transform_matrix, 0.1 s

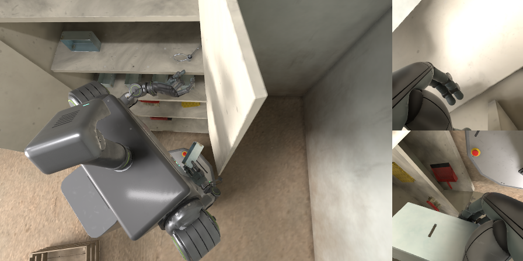R 178 4 684, 11 91 39, -11 40 -91, 85, tips 18 5 148, 25 108 150, 5 109 149, -15 109 145, -33 107 130. L 429 254 1134, 99 -2 10, 3 100 -7, 51, tips 18 -21 148, 28 -90 149, 7 -90 149, -12 -48 78, -26 -46 71. Camera 182 -205 1994, 12 25 -96, 75 -65 -8
right matrix: 0.988 -0.114 0.107 0.178 -0.053 0.400 0.915 0.004 -0.147 -0.909 0.389 0.684; gripper: 0.085; thumb: 0.018 0.005 0.148; index: 0.025 0.108 0.150; middle: 0.005 0.109 0.149; ring: -0.015 0.109 0.145; little: -0.033 0.107 0.130
left matrix: 0.097 0.029 0.995 0.429 -0.077 0.997 -0.022 0.254 -0.992 -0.074 0.099 1.134; gripper: 0.051; thumb: 0.018 -0.021 0.148; index: 0.028 -0.090 0.149; middle: 0.007 -0.090 0.149; ring: -0.012 -0.048 0.078; little: -0.026 -0.046 0.071

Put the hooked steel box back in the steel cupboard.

right matrix: 0.988 -0.112 0.106 0.177 -0.052 0.402 0.914 0.004 -0.145 -0.909 0.392 0.685; gripper: 0.070; thumb: 0.018 0.038 0.145; index: 0.024 0.088 0.150; middle: 0.006 0.098 0.148; ring: -0.015 0.104 0.145
left matrix: -0.010 0.172 0.985 0.411 -0.204 0.964 -0.170 0.212 -0.979 -0.203 0.025 1.101; middle: 0.007 -0.091 0.149; little: -0.025 -0.046 0.071
